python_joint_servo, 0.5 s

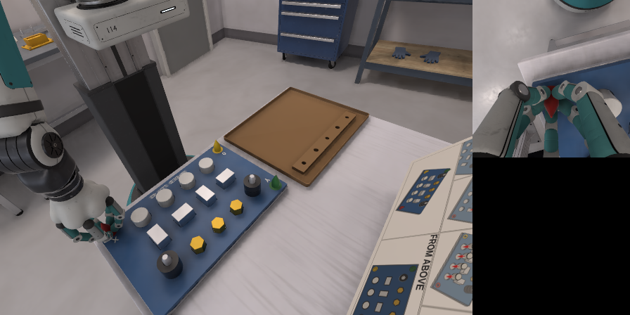R joints 42 56 98 0 26 -63, 447 -354 40, 0 0 -100, 94 35 0, 14, tips 0 -15 146, 15 -5 146, 9 13 146, -9 12 147, -14 -5 146. Torso joints 807. Camera 874 -326 513, -51 48 -71, 74 67 -8
arm.servo_j([0.739, 0.976, 1.719, -0.005, 0.450, -1.092])
arm.gripper.move(0.014)
arm.move_thumb(0.000, -0.015, 0.146)
arm.move_index(0.015, -0.005, 0.146)
arm.move_middle(0.009, 0.013, 0.146)
arm.move_ring(-0.009, 0.012, 0.147)
arm.move_little(-0.014, -0.005, 0.146)
torso.move(0.807)

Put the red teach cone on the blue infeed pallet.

arm.servo_j([0.740, 0.983, 1.716, -0.005, 0.444, -1.092])
arm.gripper.move(0.015)
arm.move_thumb(0.000, -0.017, 0.146)
arm.move_index(0.016, -0.005, 0.146)
arm.move_middle(0.009, 0.014, 0.146)
arm.move_ring(-0.009, 0.013, 0.147)
arm.move_little(-0.015, -0.005, 0.146)
